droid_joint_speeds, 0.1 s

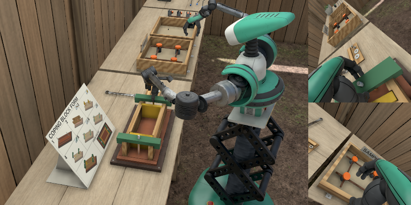R joints 132 81 -105 104 95 -72 8, 500 -369 275, -1 -1 -100, 96 27 -1, 51, tips 14 14 125, 24 79 126, 6 80 126, -10 40 66, -22 39 60. L joints 108 70 -103 110 115 -57 -41, 463 205 133, 1 2 -100, -31 95 2, 37, tips 16 -19 125, 24 -71 125, 6 -71 125, -10 -43 56, -22 -42 51. Torso joints 251. Base. Camera -245 1580 1148, 38 -74 -56, -88 -47 3

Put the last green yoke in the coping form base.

[0.00, 0.00, 0.00, 0.00, 0.00, 0.00, 0.00, 0.47, 0.000, 0.000, 0.000, 0.000, 0.000, 0.000, 0.000, 0.000, 0.000, 0.000, 0.000, 0.000, 0.000, 0.000, 0.000, 0.00, 0.00, 0.00, 0.00, 0.00, 0.00, 0.00, 0.56, -0.001, 0.012, -0.001, 0.000, 0.000, 0.000, 0.000, 0.000, 0.000, 0.000, 0.000, 0.000, 0.000, 0.000, 0.000, 0.000, 0.000, 0.000, 0.00]
